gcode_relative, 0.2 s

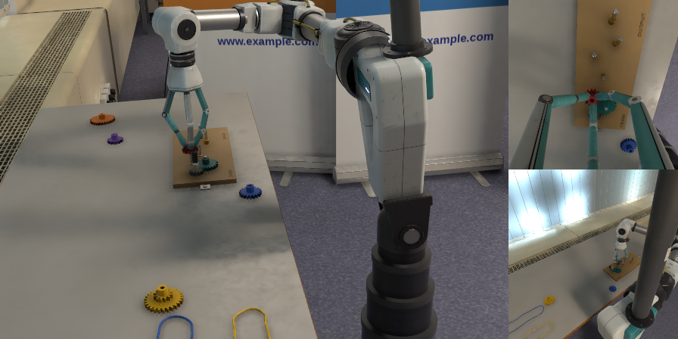R 439 -374 64, 0 0 -100, -92 38 0, 11, tips 0 -14 198, 9 5 198, -10 6 198. Base. Camera 333 1206 720, -3 -91 -42, -100 5 -5

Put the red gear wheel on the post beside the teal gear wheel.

G91 G1 X-0.7 Y0.7 Z-4.1 A0.0 B0.0 C-0.3 S10.4
M100 (index) 0.3 1.6 0.1
M100 (middle) -1.8 -0.2 0.1
